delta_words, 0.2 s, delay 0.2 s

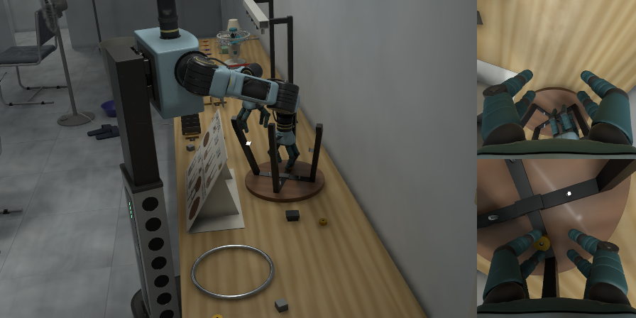R 120 976 1856, -6 100 -7, -82 0 57, 38, tips 19 -29 131, 19 25 131, -19 25 131, -19 -27 131. L 15 881 2006, 0 100 0, 89 0 46, 70, tips 18 43 131, 19 -43 131, -19 -43 131, -19 43 131. Base. Camera 1025, -2 46 89, 100 5 0

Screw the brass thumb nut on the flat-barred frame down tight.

R right 2 up 12 near 3 tipaway 0 close 19t500507499i500493498m500493498r500506498 L up 1 near 1 open 1t500500500i500500500m500500500r500500500 B500500500
